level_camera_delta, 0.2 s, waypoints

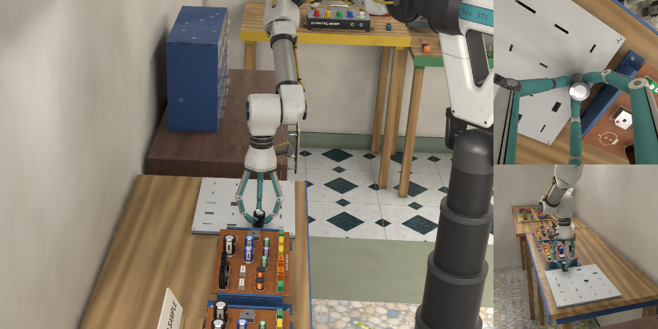R 53 1006 1681, 0 100 -1, -4 -1 -100, 21, tips 0 -13 197, 18 9 199, -16 9 199. Base. Camera 1033, 1 45 89, 100 -2 0

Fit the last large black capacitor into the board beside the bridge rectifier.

R499494498501500500534t500535483i447477469m552471468 B500500500
